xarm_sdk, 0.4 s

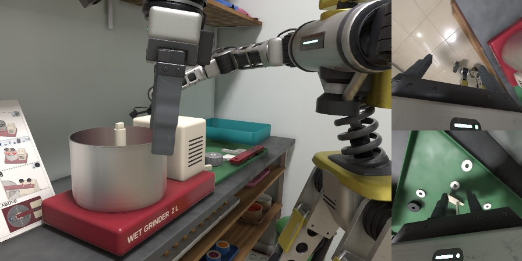R 477 -462 46, 0 -1 -100, 20 -98 1, 42. L 421 331 280, 10 1 -100, 10 -100 0, 110. Base. Camera 404 670 348, -7 -98 -20, -100 6 3
right.set_servo_cartesian([477.2, -462.3, 46.2, 179.7, 0.3, 11.4])
right.set_gripper_position(327)
left.set_servo_cartesian([421.2, 330.5, 279.8, -179.8, -5.6, 5.5])
left.set_gripper_position(850)
base.move(0.0, 0.0, 0.0)

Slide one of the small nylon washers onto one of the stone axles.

right.set_servo_cartesian([488.1, -459.3, 19.4, 180.2, -0.2, 11.4])
left.set_servo_cartesian([421.3, 330.6, 280.0, -179.8, -5.6, 5.5])
